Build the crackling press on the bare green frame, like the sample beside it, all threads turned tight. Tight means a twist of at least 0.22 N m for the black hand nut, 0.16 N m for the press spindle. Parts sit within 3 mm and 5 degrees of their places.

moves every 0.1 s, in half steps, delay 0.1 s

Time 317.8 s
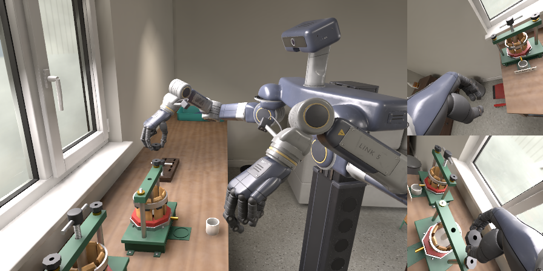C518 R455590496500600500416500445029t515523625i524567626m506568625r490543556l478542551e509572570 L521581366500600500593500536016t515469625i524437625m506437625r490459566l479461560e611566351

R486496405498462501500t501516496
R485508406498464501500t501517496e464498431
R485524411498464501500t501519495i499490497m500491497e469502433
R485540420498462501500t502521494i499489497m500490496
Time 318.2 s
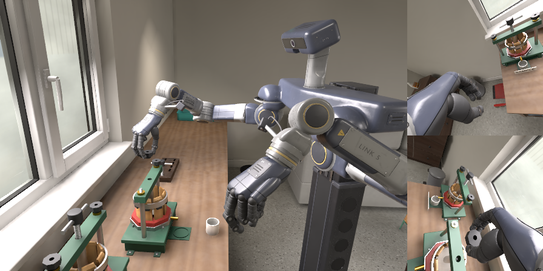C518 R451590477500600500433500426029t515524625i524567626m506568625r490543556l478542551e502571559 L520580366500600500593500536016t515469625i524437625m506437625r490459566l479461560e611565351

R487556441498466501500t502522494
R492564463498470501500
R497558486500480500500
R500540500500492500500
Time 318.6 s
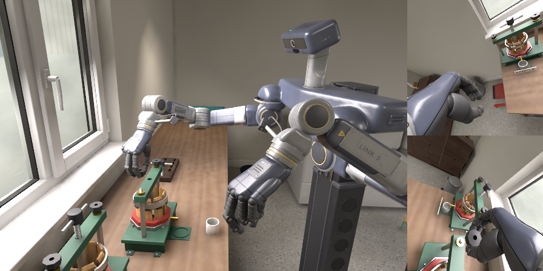C518 R448603462501600500457500410029t515524625i525567625m506568625r490543556l478542551e499579546 L520581366500600500593500536016t515469625i524437625m506437625r490459566l479461560e611566351

R502520504498498501500t501519495i498491498m500491497
Rt501515496i498492498m500492498
hold
hold
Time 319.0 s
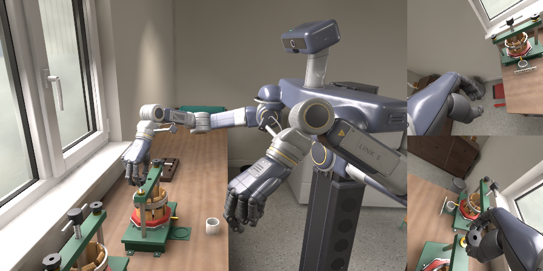C518 R448607462500600499458500409029t515524624i524567626m506568625r490543556l478542551e499581547 L521580366500600500593500536016t515469625i524437625m506437625r490459566l479461560e611566351

Rt501516496
hold
R503500505
hold
hold
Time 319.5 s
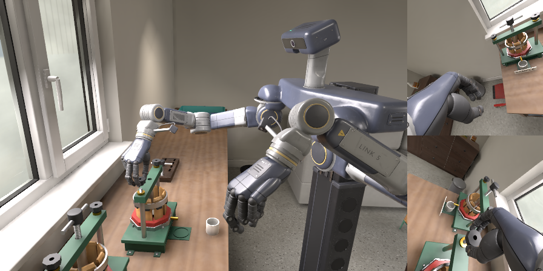C518 R448607462500600499458499409029t515523624i524567626m506568625r490543556l478542551e499581547 L520580366500600500593500536016t515469625i524437625m506437625r490459566l479461560e611566351

hold
R504506503
R504514503502502499500
R502512504
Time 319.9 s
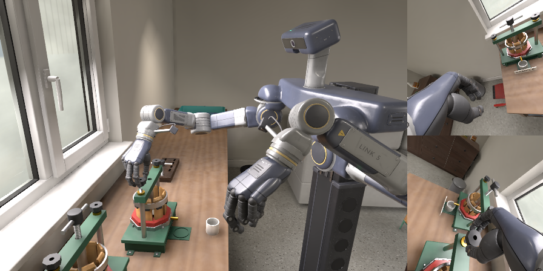C518 R448609463501600500458500409029t515523624i524567626m506568625r490543556l478542551e500582547 L521580366500600500593500536016t515469625i524437625m506437625r490459566l479461560e611566351

R501506502
R503504501
R503506501
R502506504
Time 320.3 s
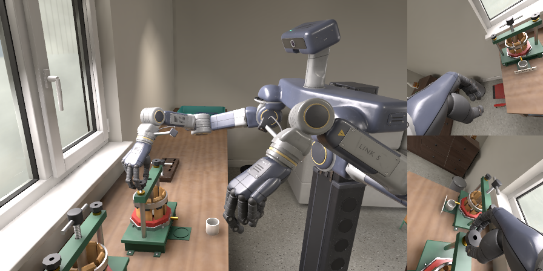C518 R448611462501600500457500409029t515523624i524567626m506568625r490543556l478542551e500582547 L520580366500600500593500536016t515469625i524437625m506437625r490459566l479461560e611566351

R502506504e501498502
hold
R502502504t501518496i498491498m500491497
Rt501516497i498492498m500492497
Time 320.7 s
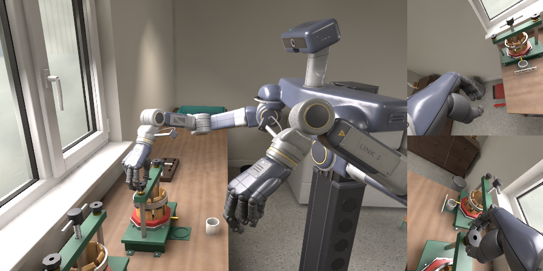C518 R448612462501600500457500409029t515524624i524567626m506568625r490543556l478542551e500582547 L520580366500600500593500536016t515469625i524437625m506437625r490459566l479461560e611566351

hold
Rt501518495i499490497m500491496
R502502504t502523493i499488496m500489495
R502506504t501518496i499491498m500491497
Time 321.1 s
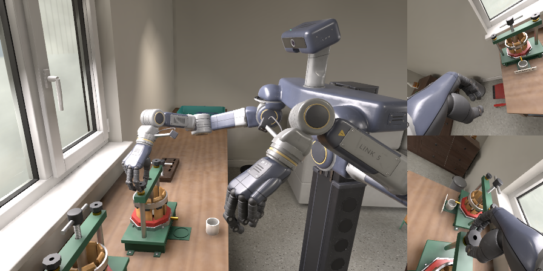C518 R448612462501600500458500409029t515524625i524567625m506568625r490543556l478542551e500582547 L521580366500600500593500536016t515469625i524437625m506437625r490459566l479461560e611566351

Rt500506499i499497500m500497500
Rt500499500i499501500m500501500
Rt500497500i499502500m500502500
Rt500496500i499503500m500503500
Rt500495500i500504500m500504500
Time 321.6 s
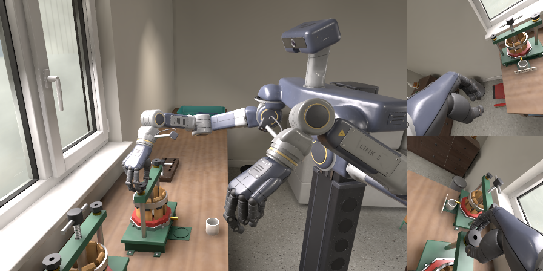C518 R448613462501600500458500409033t515522625i524569626m506571625r490543556l478542551e500583547 L521580366500600500593500536016t515469625i524437625m506437625r490459566l479461560e611566351

Rt500491500i500512500m500510500r500498504l500498504
Ri500511499m500508500r500499504l500499503
R503498501t500496500i500506500r500498507l501498506
Rr500500504l500500503
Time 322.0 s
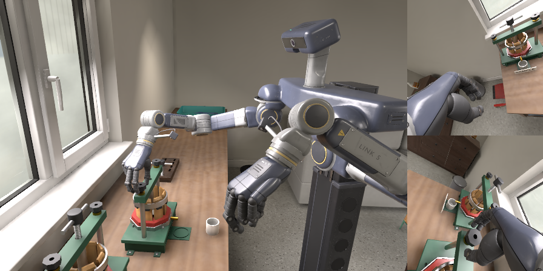C518 R448613463501600500457501410051t515514625i524580626m506579626r490542559l478541553e500583548 L520580366500600500593500536016t515469625i524437625m506437625r490459566l479461560e611566351

R503498496i500499500r500500503l500500503
R503496476r500500502l500500502
R503496453r500500502
R500498453501500502500
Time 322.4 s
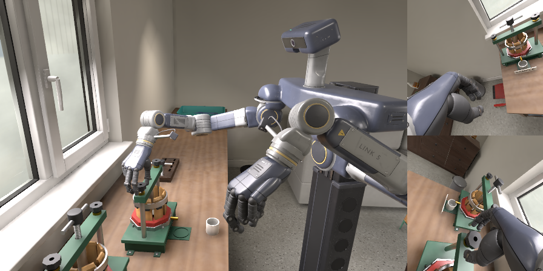C518 R448613459501600500458501409054t514511625i523580625m506581626r490541564l478540558e499582543 L521580366500600500593500536016t515469625i524437625m506437625r490459566l479461560e611566351

R496498462t501506500r500499501l501500501
R483498473t499512500r500499501
R470498482t496514500r500499501l500499501
R462500500t493514499l500499501
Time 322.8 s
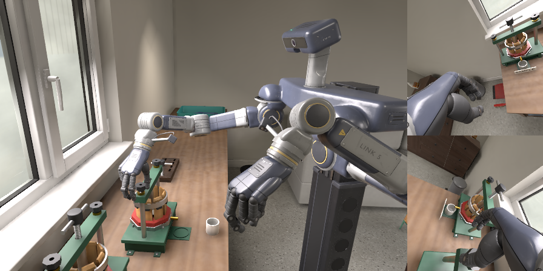C518 R447613452501600501457501410060t521505625i523580625m506581626r490540565l479540559e497581538 L521580366500600500593500536016t515469625i524437625m506437625r490459566l479461560e611566351

R460502519t490509499
R472502533t489501499e500494509
R487502541t491495500
R505500540t494492500
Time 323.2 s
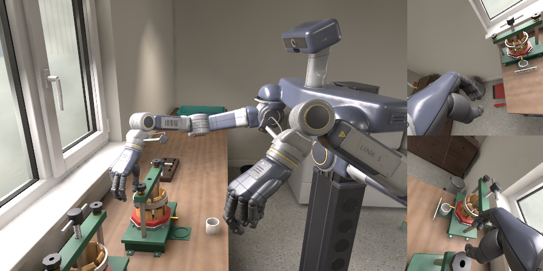C518 R440613452500600501457501410041t516525623i523581625m506581626r490540566l479539560e497579535 L520581365500600500593500536016t515469625i524437625m506437625r490459566l479461560e611565351

R520500534t498489501
R531500520t502488501
R537500505t504489501
R537500489t507492501
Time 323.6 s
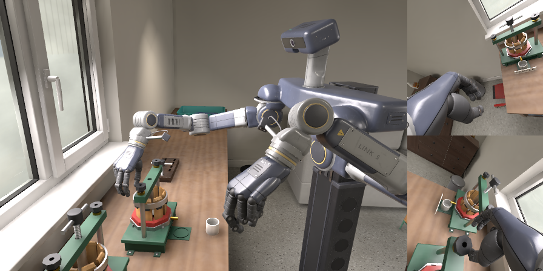C518 R442613459500600501457500410049t507516623i523580625m506581626r490540566l479539560e498581542 L520580366500600500593500536016t515469625i524437625m506437625r490459566l479461560e611566351

R531500477t510497501
R517500468t511503501
R504498464t510508501
R487498471t505512501
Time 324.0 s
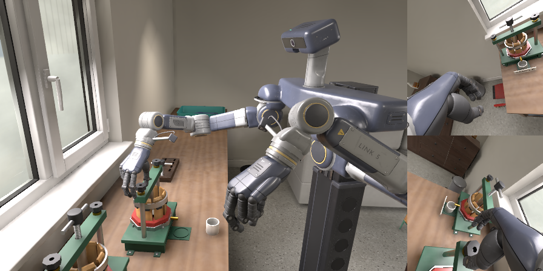C518 R448613456500600501457501410064t514501624i523580625m506581626r490540566l479539560e498582541 L521580366500600500593500536016t515469625i524437625m506437625r490459566l479461560e611566351

R473500483t500515501e493486474
R463500499t497515500
R462500518t492511499
R472502533t489504499
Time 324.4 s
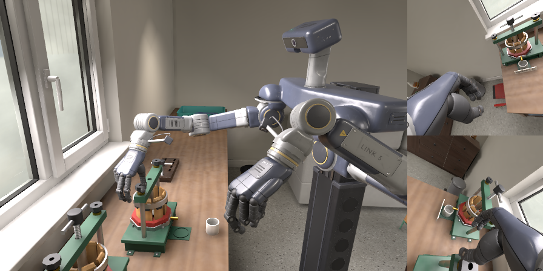C518 R444613450500600501457501410050t526516625i523581625m506581626r490540566l479539560e497580535 L521580365500600500593500536016t515469625i524437625m506437625r490459566l479461560e611565351

R486502541t490497500
R504502541t491491501
R520502534t495487501
R534502521t499485502
